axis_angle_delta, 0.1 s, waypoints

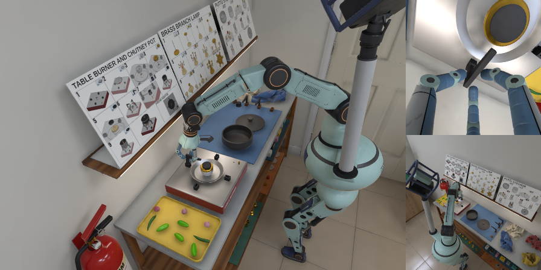R 544 383 962, 17 0 -98, -1 100 -1, 28, tips 0 -22 146, 19 11 146, -19 11 146. Base. Camera 28 1108 1791, 40 -67 -62, -88 -46 -7

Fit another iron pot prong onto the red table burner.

position: 0.0 -0.5 2.6; rotation: 0.94 0.34 0.04 0.5; gripper: 2.8; thumb: 0.0 -0.1 0.0; index: 0.0 0.0 0.0; middle: 0.0 0.0 -0.1
base: 0.0 0.0 0.0
